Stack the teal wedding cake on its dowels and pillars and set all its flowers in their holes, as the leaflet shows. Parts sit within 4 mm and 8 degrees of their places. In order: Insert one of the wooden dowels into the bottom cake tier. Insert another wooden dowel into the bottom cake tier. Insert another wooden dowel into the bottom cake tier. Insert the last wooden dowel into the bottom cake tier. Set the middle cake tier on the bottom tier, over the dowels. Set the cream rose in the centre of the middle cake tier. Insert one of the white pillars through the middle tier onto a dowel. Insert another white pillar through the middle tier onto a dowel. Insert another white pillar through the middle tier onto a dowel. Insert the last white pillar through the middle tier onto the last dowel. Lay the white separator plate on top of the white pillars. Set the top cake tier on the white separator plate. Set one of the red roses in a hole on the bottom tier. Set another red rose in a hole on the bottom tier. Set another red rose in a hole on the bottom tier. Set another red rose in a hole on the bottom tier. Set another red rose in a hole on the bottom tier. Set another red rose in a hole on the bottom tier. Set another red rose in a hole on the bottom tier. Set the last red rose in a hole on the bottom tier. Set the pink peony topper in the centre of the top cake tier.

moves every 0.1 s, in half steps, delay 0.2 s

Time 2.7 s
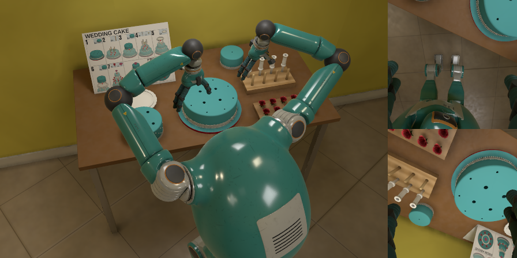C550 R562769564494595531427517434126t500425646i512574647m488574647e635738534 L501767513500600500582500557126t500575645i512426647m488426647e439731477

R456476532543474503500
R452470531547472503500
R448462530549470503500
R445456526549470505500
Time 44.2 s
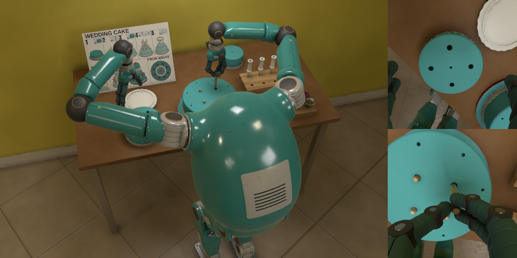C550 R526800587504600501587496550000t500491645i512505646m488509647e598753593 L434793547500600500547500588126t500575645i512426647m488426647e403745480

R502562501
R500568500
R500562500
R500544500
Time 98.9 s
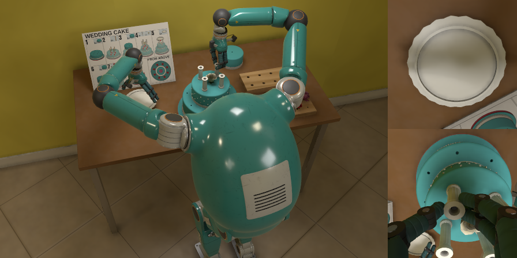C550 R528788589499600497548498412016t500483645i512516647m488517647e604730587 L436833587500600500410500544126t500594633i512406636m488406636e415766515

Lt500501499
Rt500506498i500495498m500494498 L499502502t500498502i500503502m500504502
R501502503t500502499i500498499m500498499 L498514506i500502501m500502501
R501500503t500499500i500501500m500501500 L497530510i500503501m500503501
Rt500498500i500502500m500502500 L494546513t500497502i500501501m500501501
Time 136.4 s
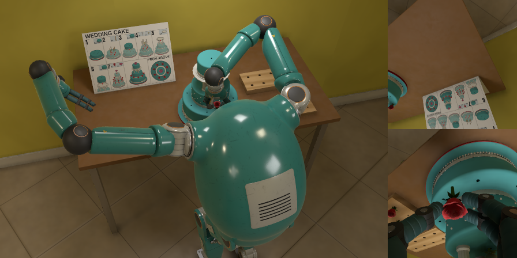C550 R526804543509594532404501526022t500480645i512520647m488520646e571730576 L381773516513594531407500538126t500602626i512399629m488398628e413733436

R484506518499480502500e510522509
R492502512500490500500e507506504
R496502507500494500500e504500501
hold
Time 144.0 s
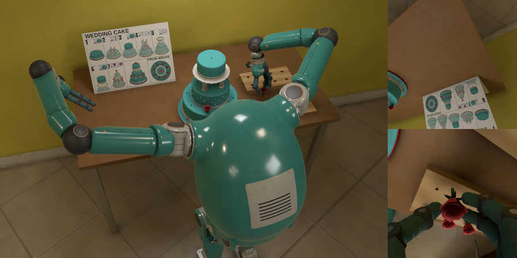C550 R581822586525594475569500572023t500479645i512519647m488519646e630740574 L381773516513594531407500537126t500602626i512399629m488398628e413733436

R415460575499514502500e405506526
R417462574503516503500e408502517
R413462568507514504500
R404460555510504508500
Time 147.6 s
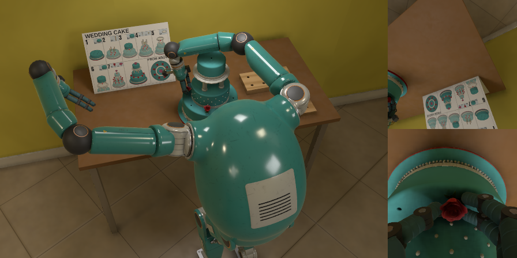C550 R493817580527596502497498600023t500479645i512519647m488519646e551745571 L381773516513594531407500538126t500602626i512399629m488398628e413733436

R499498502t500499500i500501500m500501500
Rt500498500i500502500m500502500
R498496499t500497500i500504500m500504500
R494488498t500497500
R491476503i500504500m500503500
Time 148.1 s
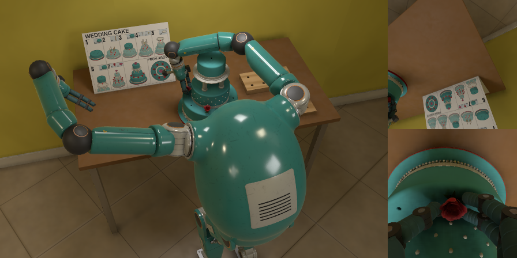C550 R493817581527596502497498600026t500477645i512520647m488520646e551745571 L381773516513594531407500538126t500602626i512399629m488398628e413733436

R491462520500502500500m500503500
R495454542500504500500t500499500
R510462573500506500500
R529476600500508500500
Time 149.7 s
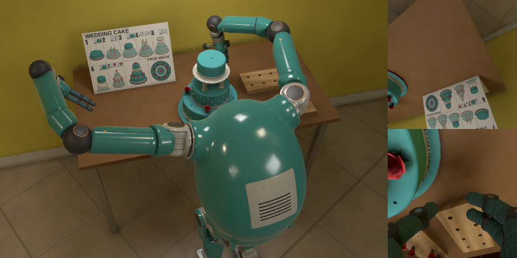C550 R541812617526596499510498599034t500474645i512525647m488525646e591740583 L381773516513594532407500538126t500602626i512399629m488398628e413732436

R582542436499504496500
R571536443
R551526460499502497500
R531516476
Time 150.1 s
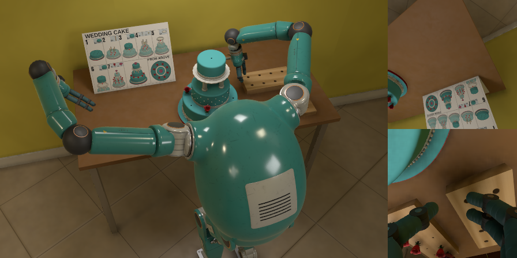C550 R561821604528596498513499599034t500474645i512525647m488525646e611740581 L381773516513594531407500538126t500602626i512399629m488398628e413733436

R514508490
R503502497498500499500
hold
hold
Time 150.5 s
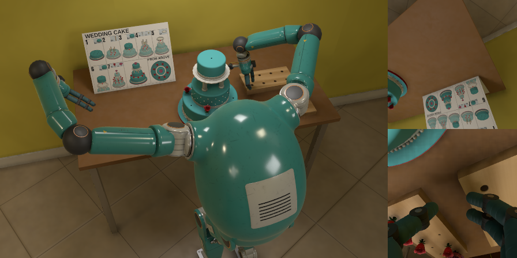C550 R569825598529596497514499599034t500474645i512525647m488525646e619741579 L381773516513594531407500538126t500602626i512399629m488398628e413733436

B500500499
B495500490
B487500474
B478500456
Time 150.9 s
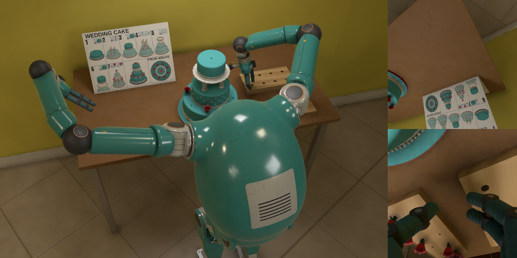C550 R569825597529596496514500599034t500474645i512525647m488525646e619741579 L381773516513594531407500538126t500602626i512399629m488398628e413733436

B472500444
B469500439
B470500441
B475500449
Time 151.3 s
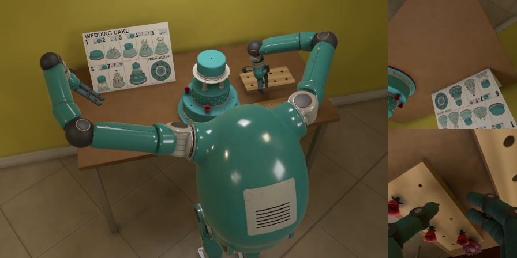C550 R588825586529596493525500597034t500474645i512525647m488525646e635741562 L391773528516594529412500548126t500602626i512399629m488398628e414733444

B482500463
B491500482
hold
hold
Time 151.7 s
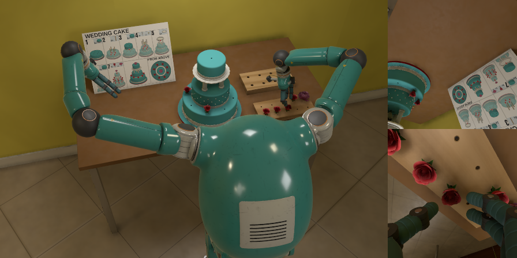C550 R611825568527596489540500592034t500474645i512525647m488525646e653741537 L407773540521594527421500561126t500602626i512399629m488398628e417733455

hold
hold
hold
hold
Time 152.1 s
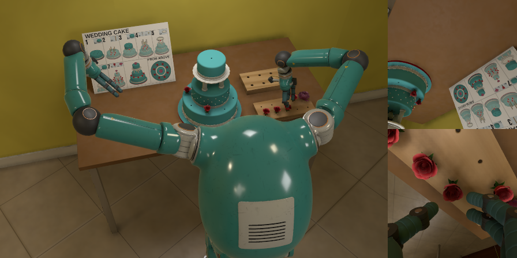C550 R611825568527596488540500592034t500474645i512525647m488525646e654741536 L408773541521594526421500562126t500602626i512399629m488398628e417733455

hold
R502518501
R503536499t500503500i500495499m500497500
R503544499t500504500i500495499m500496500
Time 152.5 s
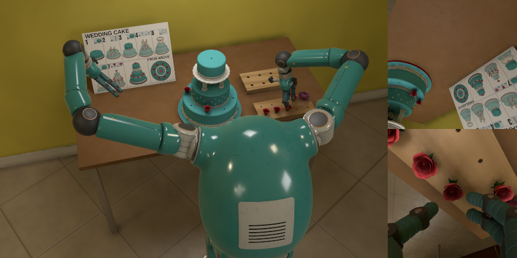C550 R611825567527596489540500592034t500474645i512525647m488525646e654741536 L408773541521594527421500562126t500602626i512399629m488398628e417733455

R502542501t500504500i500495500
R500526500t500504500i500496500m500496500
Rt500504500i500496500m500496500
R501500498t500499500i500495500m500496500
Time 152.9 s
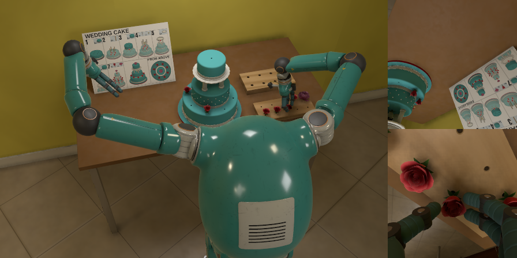C550 R612834567527596488540500592027t500478645i512521646m488522646e653745537 L408773541521594527421500562126t500602626i512399629m488398628e417733455

Rt500501500i500499500m500499500
Rt500505498i500497499m500498499
R500500500t500509497i500496498m500497498
Rt500507498i500497499m500497499
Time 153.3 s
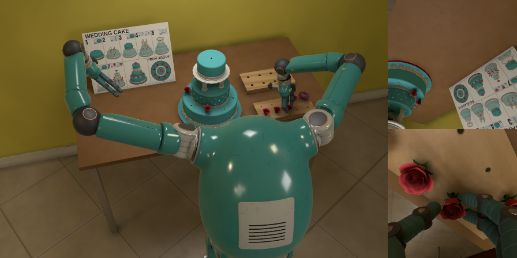C550 R612834567527596489540500592025t500477646i512519647m488520647e653745538 L408773541521594527421500562126t500602626i512399629m488398628e417733455

Ri500496499m500496499
R500498500i500495499
R500486500
R498468499
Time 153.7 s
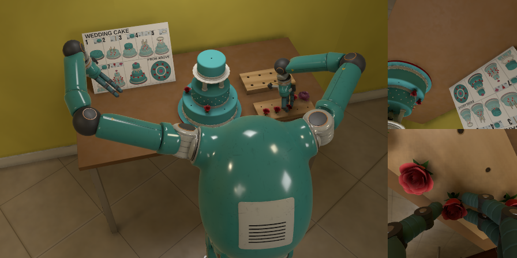C550 R612834567527596488540500592023t500480645i512519647m488520646e653746538 L408773541521594527421500562126t500602626i512399629m488398628e417733455

R489442501498496499500
R477424499497492497500e488464498
R445426495496484492500t500506498m500495499e457462516
R411442490495474488500i500494498e424470534
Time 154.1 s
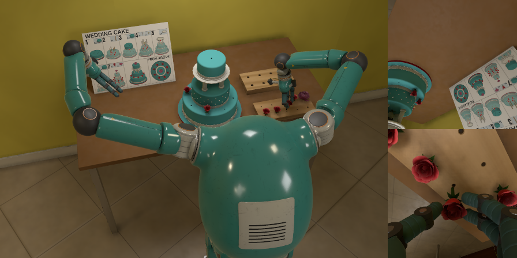C550 R610825567528595488538500592023t500480645i512519647m488520646e653743537 L408773541521594527421500562126t500602626i512399629m488398628e417733455

R390462483496468486500t500507498e400482543
R383478477496466486500e388490541
R382486468497466489500i500494498e386492533
R385486461498466493500m500494498e392492522
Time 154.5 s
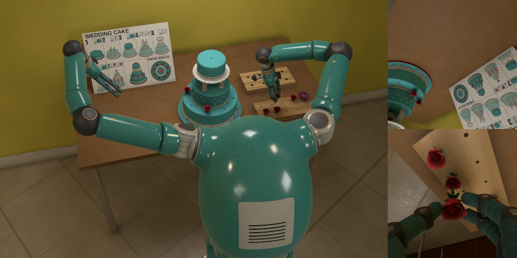C550 R591814565538592493519500598023t500480645i512519646m488520646e639736542 L408773541521594526421500562126t500602626i512399629m488398628e417733455

R390484452499466497500e403494513
R392480444500466500500t500508498i500493498e408490504
R395476443501468504500e411486496
R397476441498468506500e415488491
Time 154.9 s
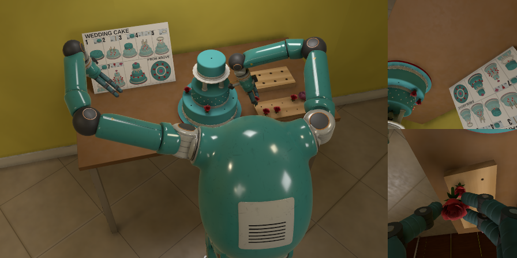C550 R567810556544590503494500600023t500480645i512519646m488519646e615735548 L408773541521594527421500562126t500602626i512399629m488398628e417733455

R396472443498468508500e418486486
R395472449497470510500e420490482
R391476460496470511500e420498480
R387480472496468511500e418500475
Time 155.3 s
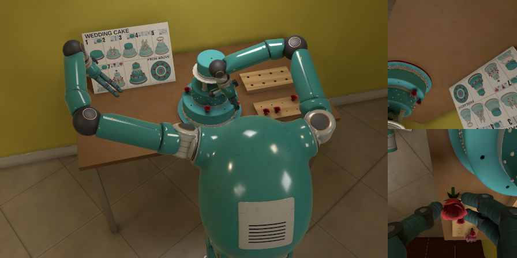C550 R544805544538592512470500595022t500480645i512519646m488519646e596732546 L408773541521594527421500562126t500602626i512399629m488398628e417733455

R385482490497468510500
R386490509497468510500
R394502535498468508500
R407514560498470506500
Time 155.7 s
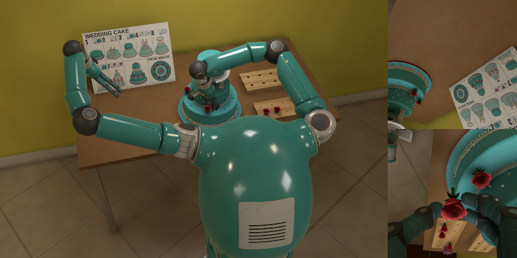C550 R519801539529594517448500586022t500480645i512519646m488519646e578732540 L408773541521594527421500562126t500602626i512399629m488398628e417733455

R431524576499474504500
R455528580499478504500
R478522562501486503500
R491514539501494503500
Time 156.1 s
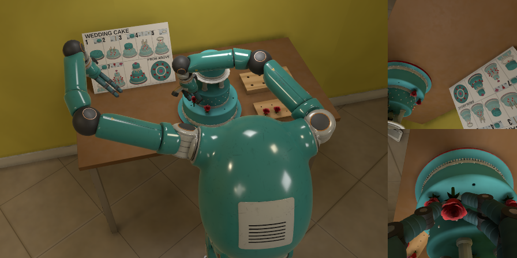C550 R501804552522595519432501573022t500480645i512519646m488519646e563739534 L408773541521594527421500562126t500602626i512399629m488398628e417733455

R498508520
R500504513502498501500
hold
hold
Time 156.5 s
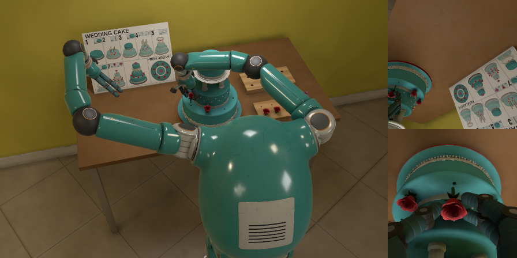C550 R498807559520596520428501570022t500480645i512519646m488519646e560744533 L408773541521594527421500562126t500602626i512399629m488398628e417733455

hold
R503514503499500502500
R505526504499500504500
R505534504
R501536503
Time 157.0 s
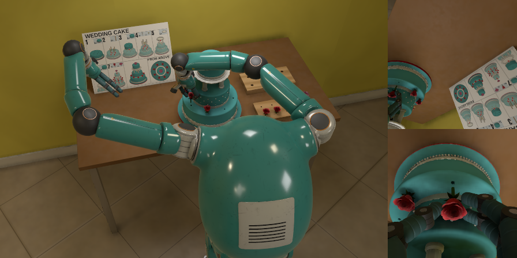C550 R498808560520596521428500569022t500480645i512519646m488519646e560745534 L408773541521594527421500562126t500602626i512399629m488398628e417733455

R498534499
R501528498
R500516500
hold
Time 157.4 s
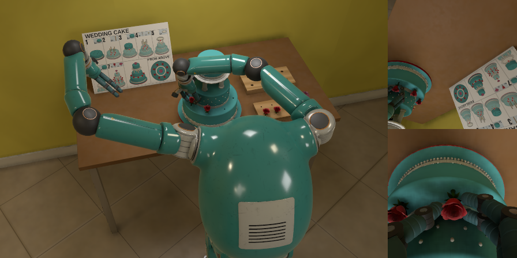C550 R499815560519596520427500569022t500480645i512519646m488519646e561749535 L408773541521594527421500562126t500602626i512399629m488398628e417733455

R502502501
hold
Rt500506498i500495499m500496499
Rt500502500i500498500m500499500
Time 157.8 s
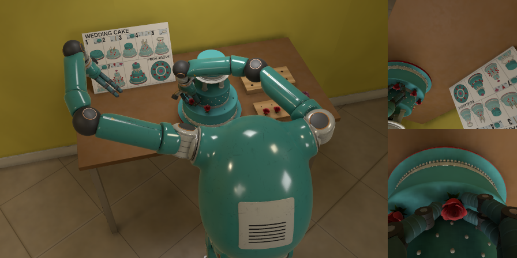C550 R499817560519596520427499569022t500480645i512519646m488519646e561750535 L408773541521594527421500562126t500602626i512399629m488398628e417733455

R502500501t500499500i500501500m500501500
R500498500t500498500i500502500m500502500
R500496500t500496500i500503500m500503500
R497486497t500495500i500504500m500504500
R495472488m500503500
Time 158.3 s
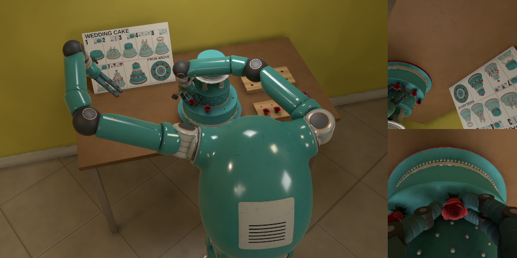C550 R499817560519596520428499569026t500479646i512521647m488521647e561749535 L408773541521594527421500562126t500602626i512399629m488398628e417733455

R504456468500506500500
R522446446499516497500m500501500
R551458426499526497500i500501500
R577478418499532497500e565456527
